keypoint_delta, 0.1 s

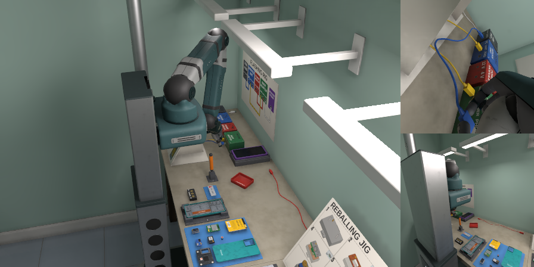R 78 1040 1598, 33 94 -2, 6 0 100, 5, tips 17 33 107, 18 60 107, 7 46 61. Base. Camera 1095, -1 52 85, 100 3 0

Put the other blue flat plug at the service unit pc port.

R509485545506499521505497511t502510494i502491495m500500501 B500500500
